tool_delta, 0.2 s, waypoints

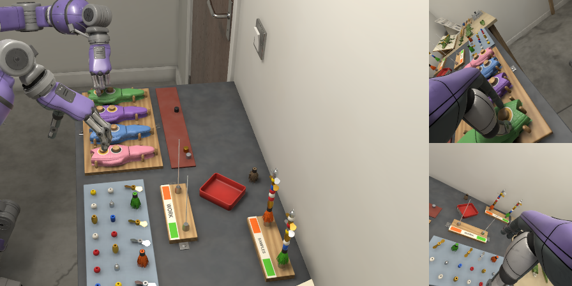R -245 786 929, 0 100 0, 100 0 -7, 96, tips 15 -12 123, 21 106 124, 4 106 125, -13 107 122. L -305 1031 1452, 0 100 0, -19 0 98, 15, tips 15 -26 124, 15 -68 126, 6 -44 74, -10 -40 66. Base. Camera 1088, 4 65 76, 100 -6 0

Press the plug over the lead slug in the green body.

R500500500 L500500501500500500492t500495500i500507500m500500500r500500500 B500500500
